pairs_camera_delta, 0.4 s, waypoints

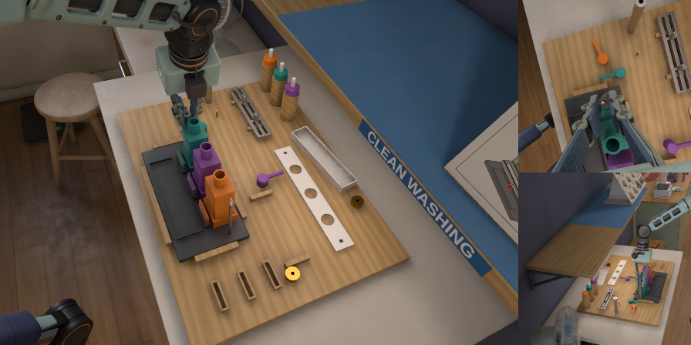R -148 -119 780, -18 40 90, 91 -28 31, 16. Base. Camera 671, 8 -62 -78

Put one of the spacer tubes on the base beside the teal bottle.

position x=-1 y=+1 z=+0 rotation rx=-0.3 ry=+0.0 rz=+0.0 grip=-7 | base forward=+0 left=+0 turn_left=+0.0
